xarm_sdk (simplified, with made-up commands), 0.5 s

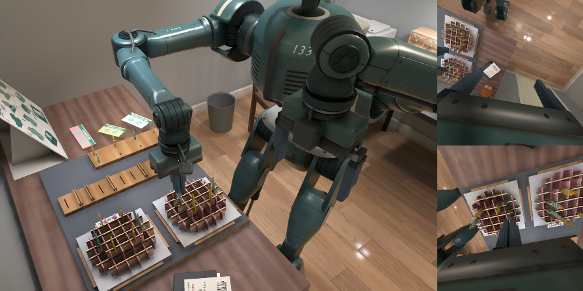R 440 -16 152, 0 0 -100, 99 -16 0, 2. L 395 284 382, 0 0 -100, 0 100 0, 110. Base. Camera 778 477 771, -53 -56 -64, -73 69 0
right.set_servo_cartesian([439.5, -16.2, 152.0, -179.9, 0.1, 80.9])
right.set_gripper_position(12)
left.set_servo_cartesian([395.2, 284.1, 382.4, -180.0, 0.0, -179.9])
left.set_gripper_position(850)
base.move(0.0, 0.0, 0.0)

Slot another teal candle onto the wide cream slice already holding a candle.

right.set_servo_cartesian([440.3, -14.0, 149.1, -179.8, -0.1, 80.8])
right.set_gripper_position(0)
left.set_servo_cartesian([395.0, 283.6, 382.5, -180.0, 0.0, -179.9])
base.move(-0.1, -0.1, 0.0)
